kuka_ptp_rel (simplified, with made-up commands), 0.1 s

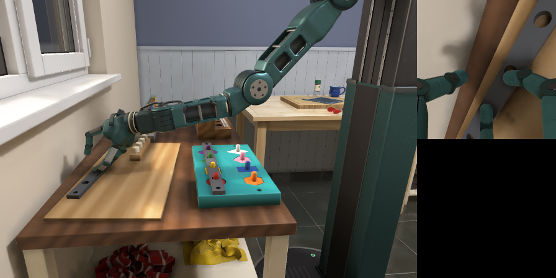R joints -9 36 45 -87 -23 -90, 752 23 840, 62 -16 -76, -74 19 -64, 54, tips 0 -36 152, 29 17 152, -31 18 152. Torso joints 668. Base. Camera 517 827 1154, -10 -95 -31, -99 11 1

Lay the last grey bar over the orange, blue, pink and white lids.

PTP_REL {A1 -0.19, A2 -1.64, A3 3.00, A4 3.03, A5 -0.43, A6 -3.29}
GRIP(55.9)
